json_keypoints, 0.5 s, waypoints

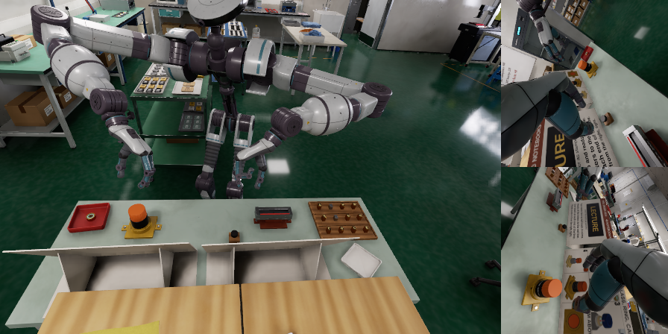R 705 -82 241, 45 -7 -89, 16 99 1, 78, tips 21 9 153, 30 107 155, 5 107 155. L 582 285 211, 41 13 -90, -32 95 -1, 23, tips 22 -28 154, 22 -88 155, 9 -54 92. Camera 1249 416 826, -77 -15 -62, -24 97 7
{"right": {"points": [650.5, -73.9, 347.5, 696.5, -130.4, 240.3, 712.5, -33.9, 241.0], "thumb": [21.1, 8.9, 153.2], "index": [29.6, 107.1, 155.0], "middle": [5.4, 107.3, 154.7]}, "left": {"points": [532.1, 269.5, 319.7, 574.8, 305.5, 211.3, 588.5, 264.8, 211.7], "thumb": [21.8, -27.6, 153.5], "index": [22.1, -88.2, 154.6], "middle": [8.7, -53.8, 92.4]}}

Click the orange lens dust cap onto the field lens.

{"done": true}
